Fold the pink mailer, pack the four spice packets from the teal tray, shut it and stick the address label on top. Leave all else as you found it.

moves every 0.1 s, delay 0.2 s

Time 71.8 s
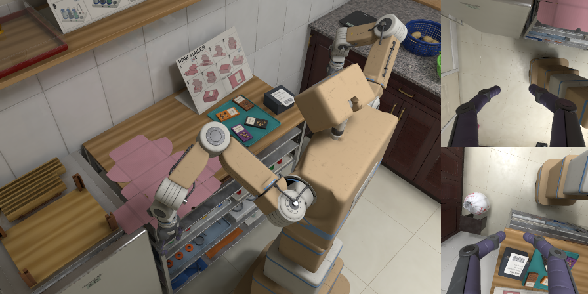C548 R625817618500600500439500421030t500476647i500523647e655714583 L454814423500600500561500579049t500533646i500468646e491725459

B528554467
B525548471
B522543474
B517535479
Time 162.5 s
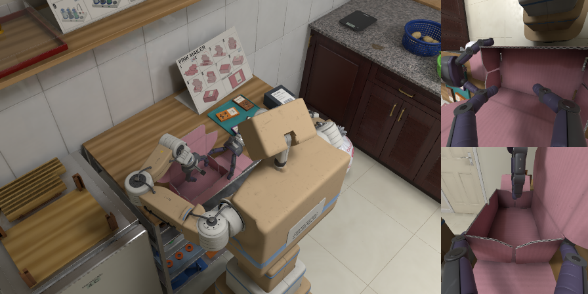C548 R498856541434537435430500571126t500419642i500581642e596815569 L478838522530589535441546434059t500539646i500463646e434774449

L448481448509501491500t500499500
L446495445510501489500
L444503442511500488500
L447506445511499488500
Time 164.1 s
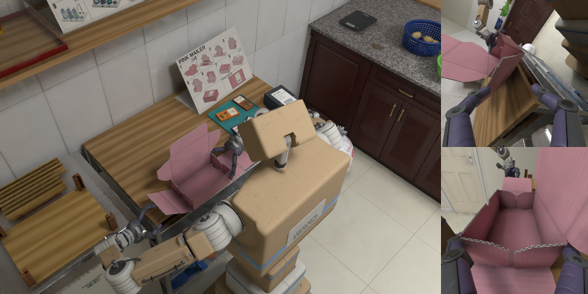C548 R498856541434538435430500571126t500414639i500584641e596815570 L439857476556534575523581446071t500537646i500449645e433796386

Li500525501
Li500527501
Li500529500
Li500531499
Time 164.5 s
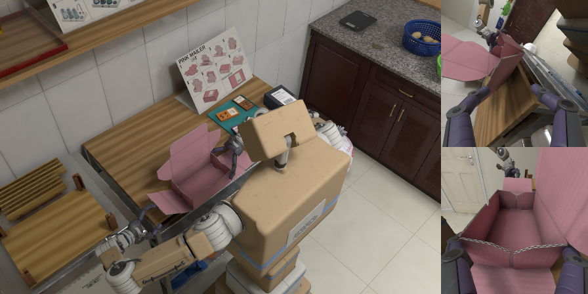C548 R498856542434538435430501571126t500414639i500584641e595814570 L439857476556534576524581447070t500537646i500450646e433796386

Li500532499
Li500532498
Li500531497
hold
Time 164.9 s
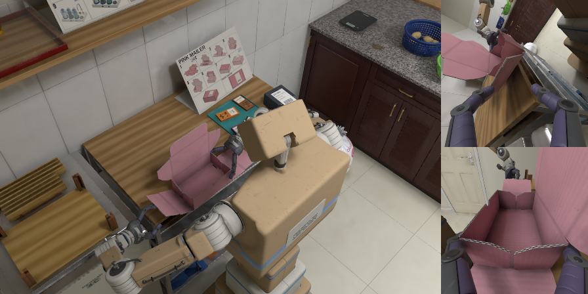C548 R498856542435538434429500571126t500414639i500584641e595814570 L439858477556534575524580446052t500537646i500469647e433797386

Li500509498
Li500505499
Li500501500
Li500498501
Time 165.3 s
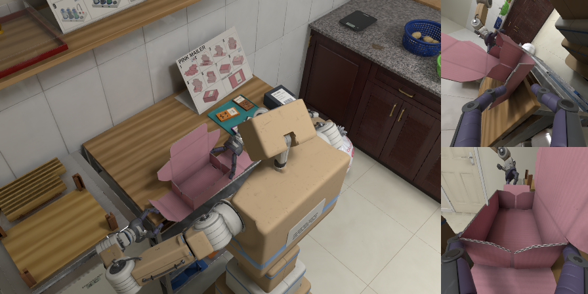C548 R498856541435538434429500571126t500414639i500584641e595815570 L440858477557536574523580444042t500537646i500478645e433796386

Li500496501
Li500495501
Ri500497502 Li500494501
Li500493501
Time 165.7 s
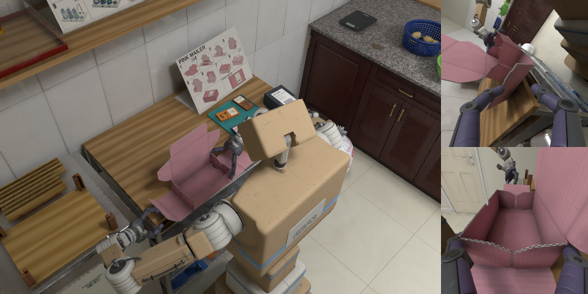C548 R498856541435538434429500571126t500414640i500584641e595815570 L441858477557536574522580444048t500537646i500472646e433796386

Li500494501
Li500495501
Li500496501
Li500497500
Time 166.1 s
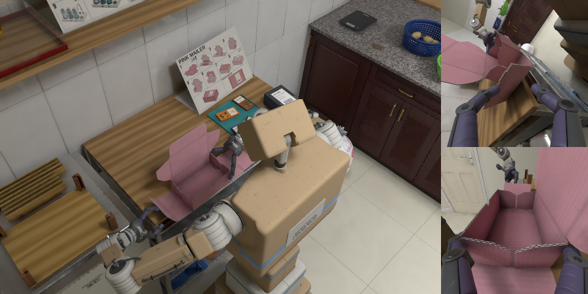C548 R498856541434538435430500571126t500416640i500586640e595815569 L441858477557536574522580444056t500537646i500465647e433796387

Li500498500
hold
hold
L499498499i500501500
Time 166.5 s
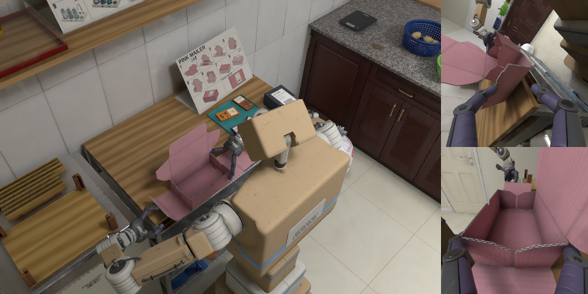C548 R498856541434538435430500571126t500416640i500586640e595815569 L441858477557536574522580444059t500537646i500462647e432796387

L496498496
L495499494i500502500
L495498494
L495498494
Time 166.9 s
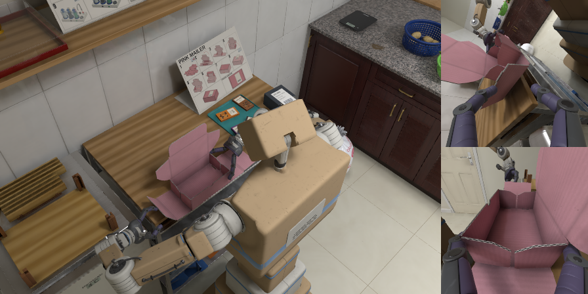C548 R497856541434538435430500571126t500416640i500586640e595815569 L439858475557536574522579444059t500537646i500462646e432796386

L495498494i500502500
Li500502500
hold
hold
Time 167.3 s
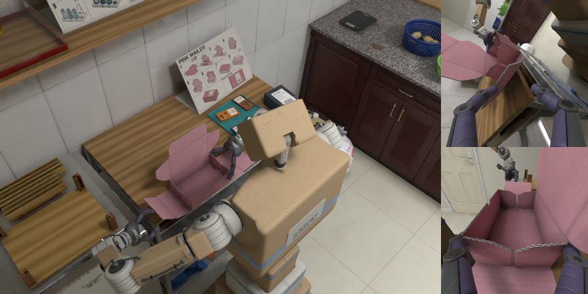C548 R497856541434538435430500571126t500417641i500585641e595815569 L436858473557537573522579443057t500537646i500463647e432795386

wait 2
R502500500 L498499497
R502501501 L495500495
R503501501 L494500494
R502500501 L495500494i500499500
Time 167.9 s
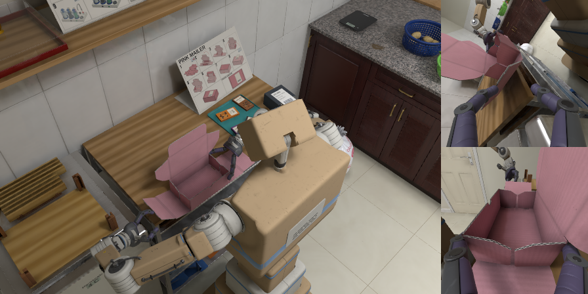C548 R498857541434538435430500571126t500418642i500585641e596815569 L435859472557537573522579443056t500537646i500464647e432795387

R502500501 L498502496
L501506499
L503508501
L502508501
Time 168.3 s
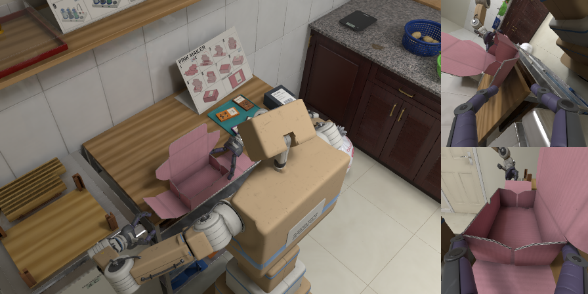C548 R498857541434538435430500571126t500418642i500584641e596815569 L433860470557537573522579443057t500537646i500463647e432796388

L502504500
hold
hold
hold
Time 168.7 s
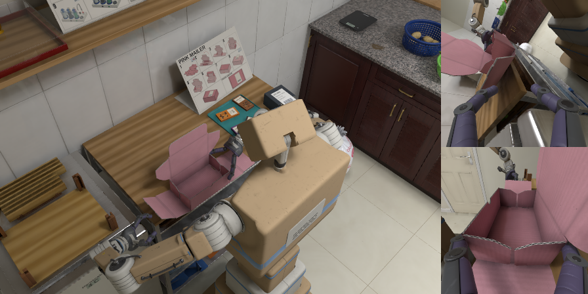C548 R498857542434538435430500571126t500418642i500584641e596815569 L434863471557537573522579443057t500537646i500463647e432797389

L501499500
hold
R503498500
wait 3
Rt500501501i500498501 L505499506494497491500
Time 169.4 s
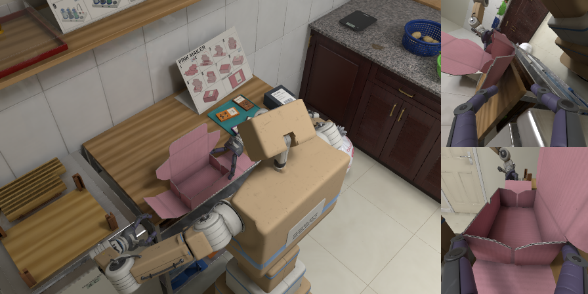C548 R498857542434538435430500571126t500418642i500584641e596815569 L434863471557537573522579443057t500537646i500463647e432797389

Rt500499500i500500501 L508501512489494481500
Rt500498498i500502498 L510502514487493477500
Rt500496497i500504497 L510502514487493478500
Rt500495496i500505496 L511498513491496485500
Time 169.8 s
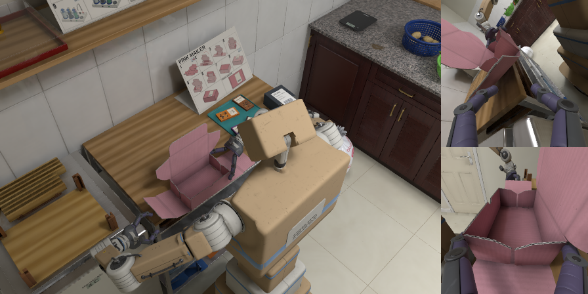C548 R498857542434538435430500571126t500416641i500586641e596815569 L436864474560533573541565436057t500537646i500463647e432801393

Rt500495496 L513494512497499496500
Rt500496497i500501498 L510489510503504509500
Rt500497498i500499500 L505486508506509518500
Ri500497500 L502485508508512523500
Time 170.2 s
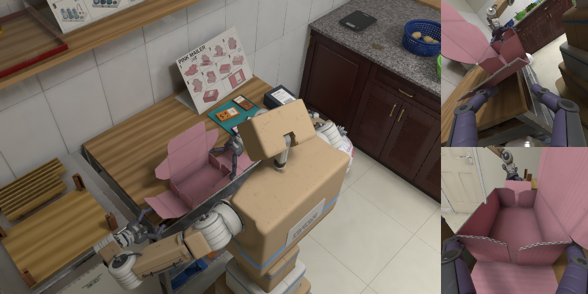C548 R498857542434538435430500571126t500409635i500591636e596815569 L440861480561534571544560433057t500537646i500463647e432802394

R501499500i500497501 L502486508508511523500
Rt500506503i500492504 L502490504505507515500
Rt500511506i500486507
Rt500517508i500477510
